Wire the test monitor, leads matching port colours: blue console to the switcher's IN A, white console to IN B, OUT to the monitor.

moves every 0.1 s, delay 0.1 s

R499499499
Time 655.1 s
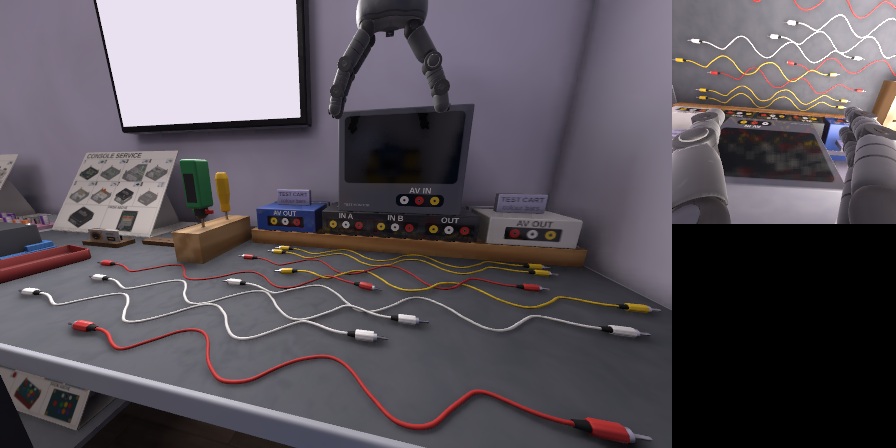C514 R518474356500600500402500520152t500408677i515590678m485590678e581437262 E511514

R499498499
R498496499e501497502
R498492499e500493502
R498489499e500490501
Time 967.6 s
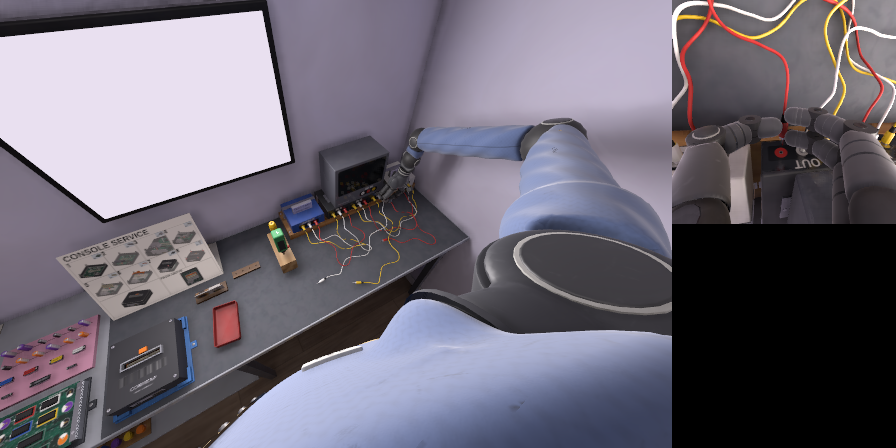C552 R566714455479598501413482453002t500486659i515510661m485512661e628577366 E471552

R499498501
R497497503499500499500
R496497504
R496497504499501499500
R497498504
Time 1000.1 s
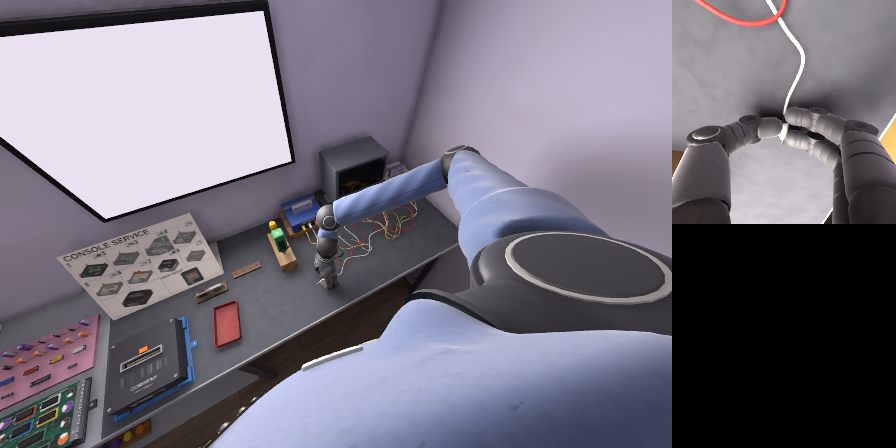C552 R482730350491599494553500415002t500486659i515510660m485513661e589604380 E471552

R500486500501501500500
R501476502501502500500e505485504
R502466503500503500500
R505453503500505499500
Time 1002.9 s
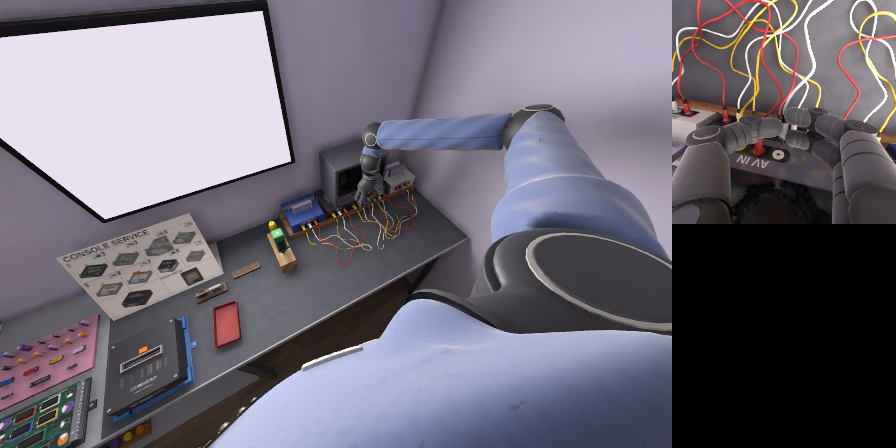C552 R536696437511598516414517452002t500486659i515510660m485513661e617573375 E471552

R499500500
hold
hold
R498498501
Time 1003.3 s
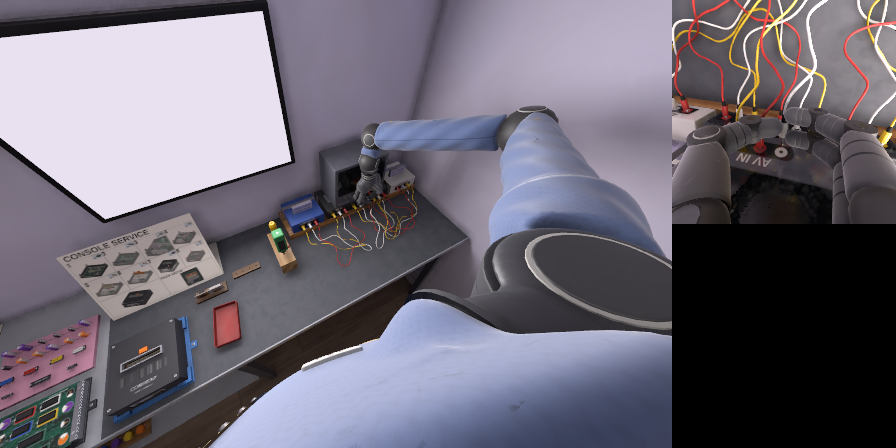C552 R536697439511598517413518453002t500486659i515510660m485513661e616574376 E471552

R497498504
R497497504
R497498503
R497499503
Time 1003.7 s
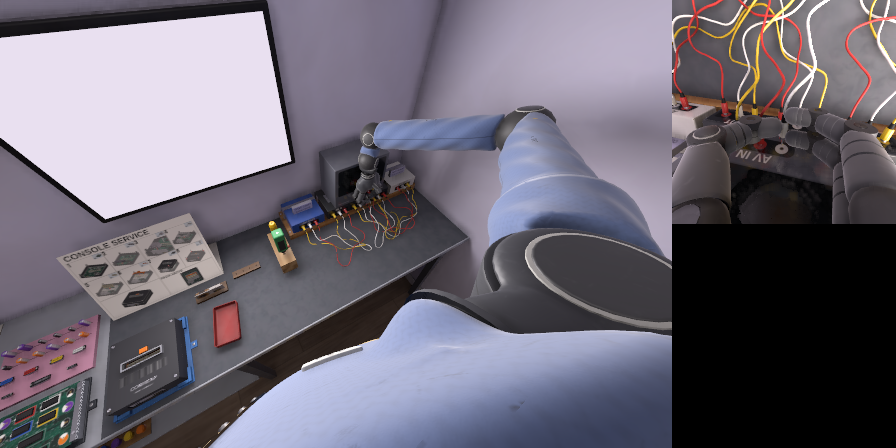C552 R535697441511598517413518453002t500486659i515510660m485513661e615574376 E471552

R497500503
R497499503
R497498504
R496498505
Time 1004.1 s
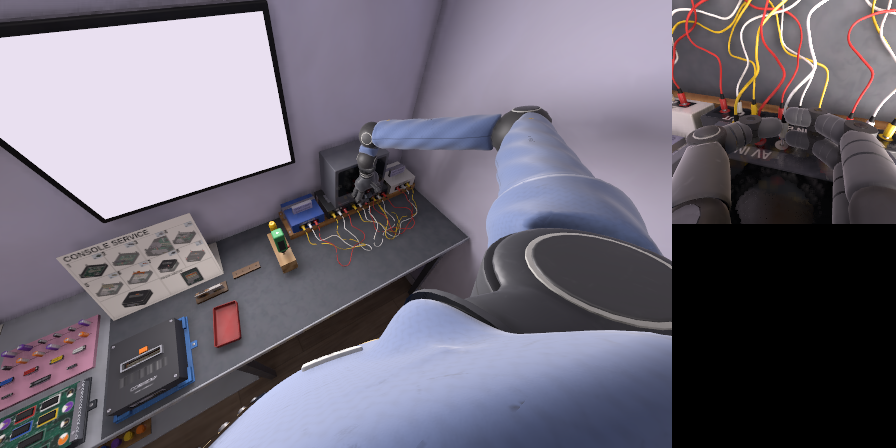C552 R534698443511598517414518453002t500486659i515510661m485512661e613575377 E471552

R495498507
R494497508
R494497509
R495497508
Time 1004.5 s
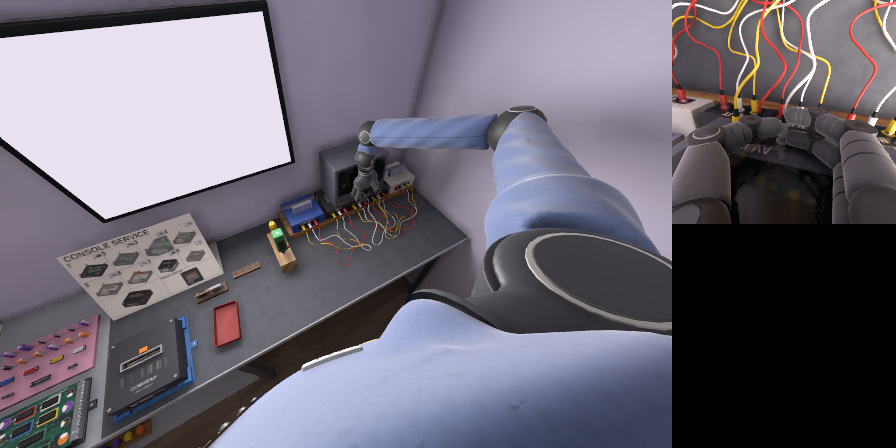C552 R533698445511598517414518453002t500487659i515510661m485513661e611575379 E471552

R496497505
hold
hold
R499497499
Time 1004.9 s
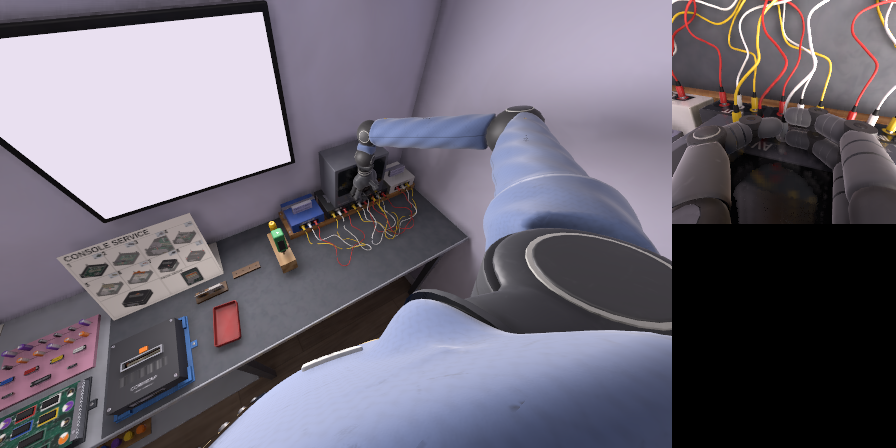C552 R532698447511598517414518452002t500487659i515510661m485513661e610576380 E471552

R501497495
R501497494
hold
hold
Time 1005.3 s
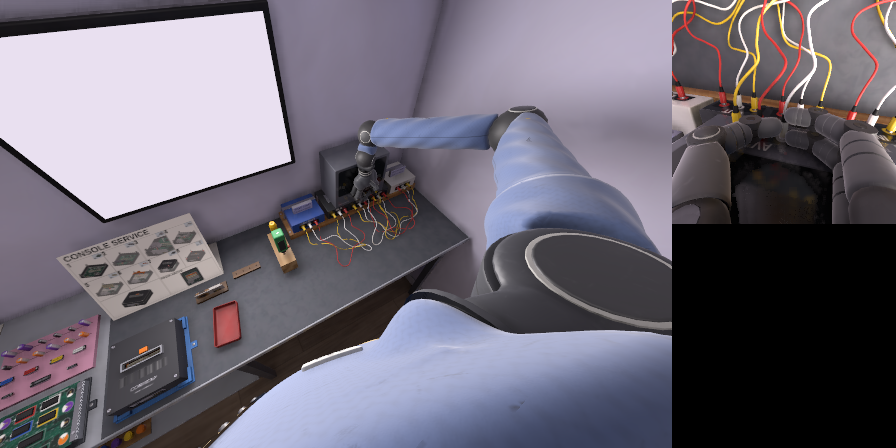C552 R533698445511598517414518453002t500486659i515510661m485512661e612575378 E471552

R500497496t500518488i500485491
R500497497501500501500t500513491i500491493m500489493
R500497497500500500500t500502497i500501497m500499497
Rt500494500i500508499m500505499
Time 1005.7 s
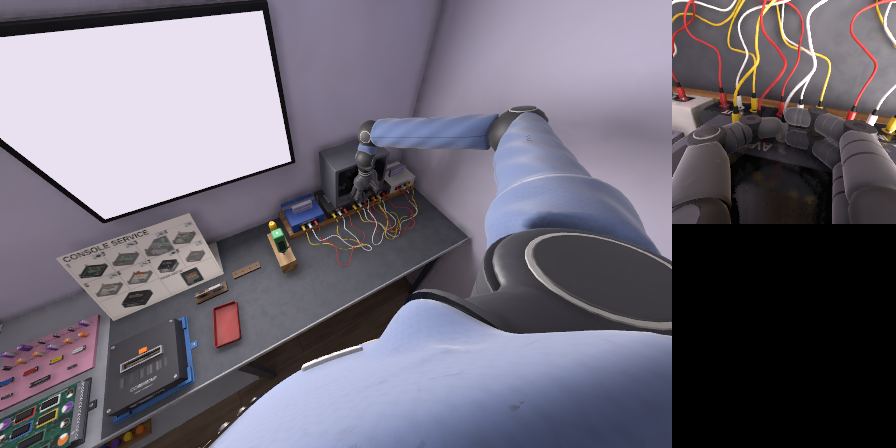C552 R533697445510598518413518453002t500486659i515510661m485512661e612575377 E471552

Rt500493500i500509500m500507499
Rt500493500i500509501m500507500
Rt500497500i500504501m500503500
Ri500501500
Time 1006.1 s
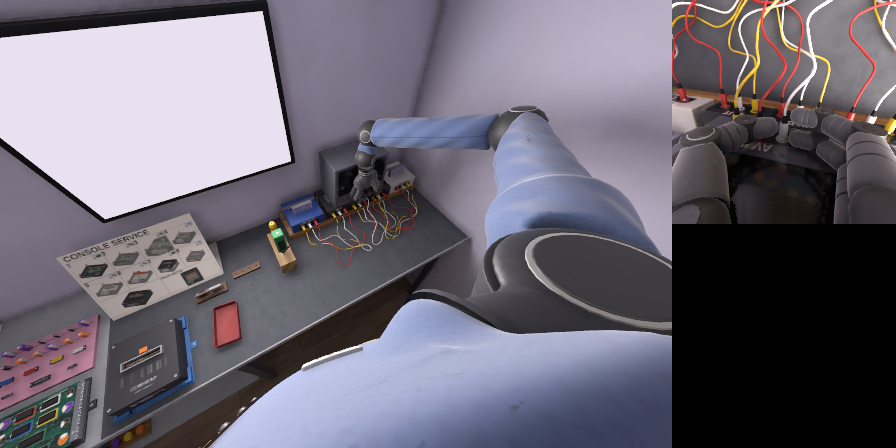C552 R533697445511598517414518453015t500480659i515518660m485518660e612575378 E471552

R499497498t500497500i500503500m500503500
R499491496t500488502i500511500m500511500
R500484493t500483503i500519506m500520506
R504477486500500501500t500482511i500520516m500521516
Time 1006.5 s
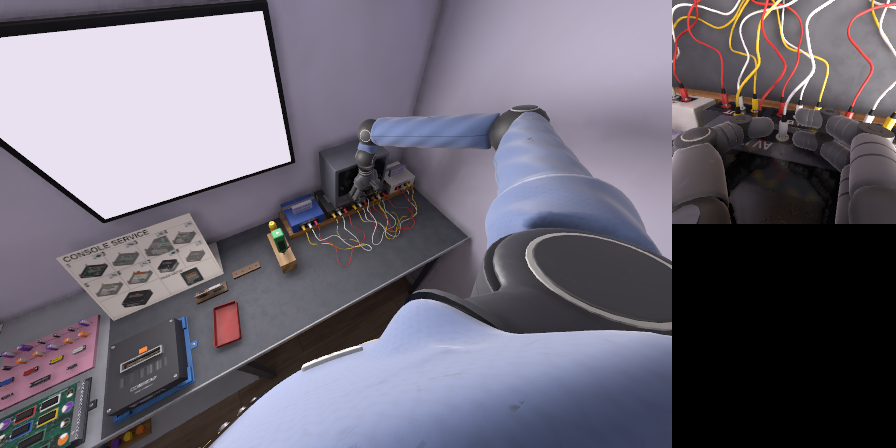C552 R533695444511598517414518453029t500473659i515525660m485525660e612575378 E471552

R510473477499501501500t500476516i500526516m500526516e519488491
R519474467498501502500t500471514i500527511m500527511e532484483
R527478460498500503500t500469507i500527504m500527504
R536481458498500504500t500471502i500528501m500528501
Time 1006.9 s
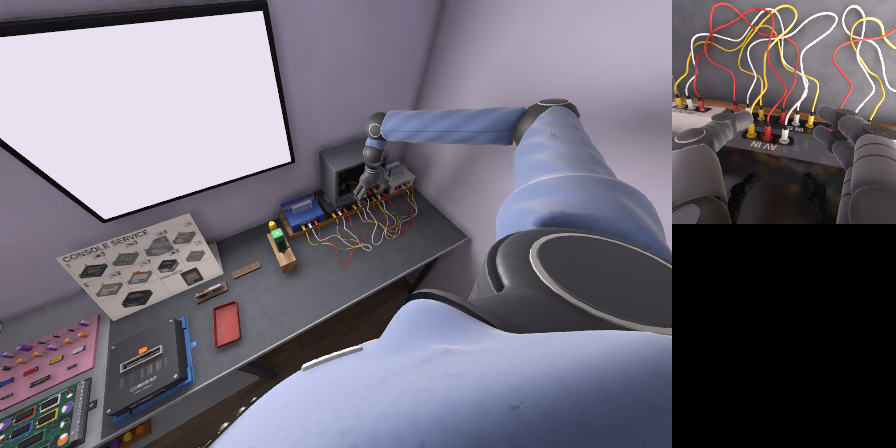C552 R539685433509598516413515454092t500442676i515557678m485557678e622569373 E471552

R542482459497501504500t500472500i500528500m500528500
R547483461497501503500t500484501i500517501m500517501
R548484464497500503500i500511500m500511500
R548484466497500503500t500495499i500504500m500504500
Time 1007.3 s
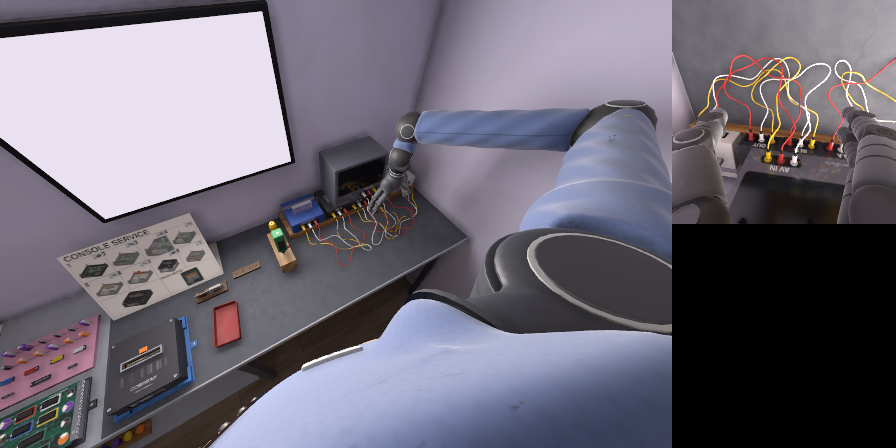C552 R557678416504599514412510454152t500411678i515587679m485588679e642563357 E471552

R549484466497500503500
R548485466497501504500t500497499
R546486469498501503500
R539487473498500503500
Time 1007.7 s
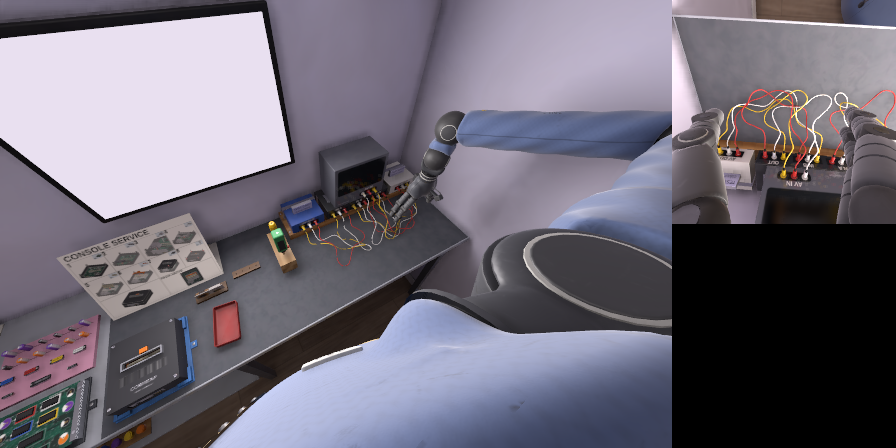C552 R578672402499599511411504454152t500408677i515590678m485591678e660555335 E471552

R532489477
R523492484499500501500e515492472
R516494488499500501500e510496480
R508496493
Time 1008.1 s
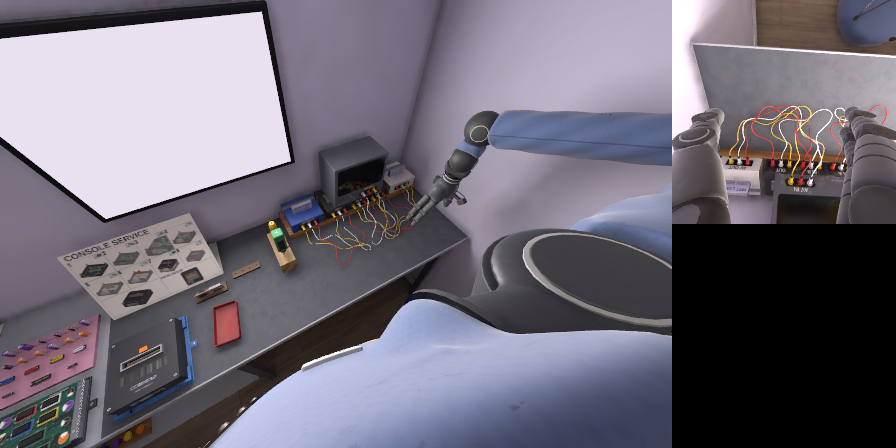C552 R590668394496599509411501454152t500408677i515590678m485591678e670548319 E471552

hold
R500499498
hold
hold
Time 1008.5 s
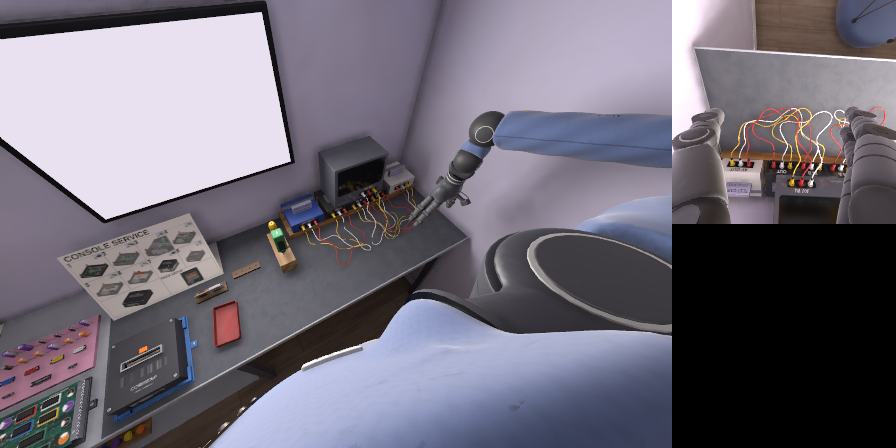C552 R592668393495600509411500454152t500408677i515590678m485591678e671548316 E471552

hold
hold
hold
hold
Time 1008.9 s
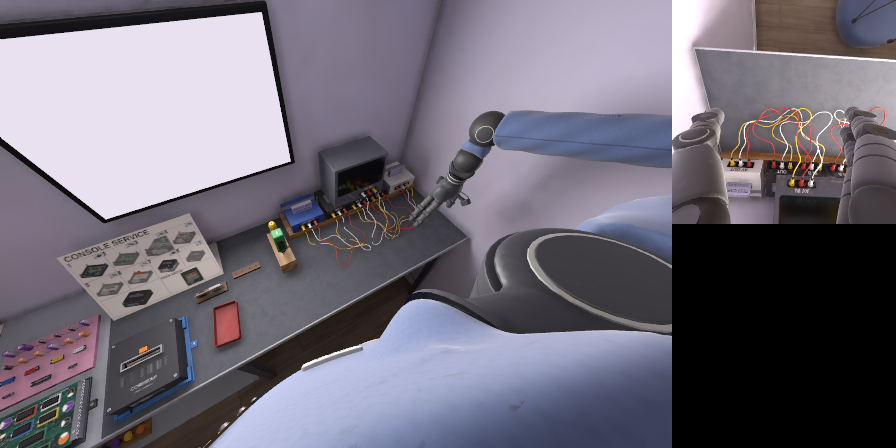C552 R592668393495600509411500454152t500408677i515590678m485591678e671548316 E471552

hold
hold
hold
hold
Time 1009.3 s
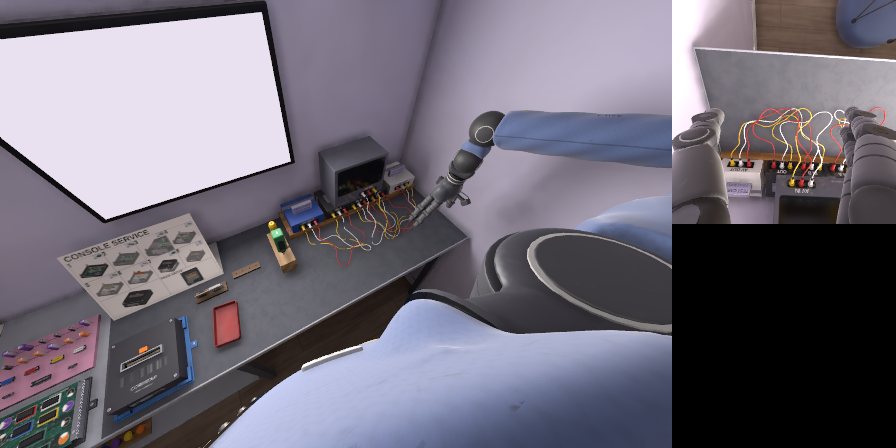C552 R592668393495600509411500454152t500408677i515590678m485591678e671548316 E471552

done
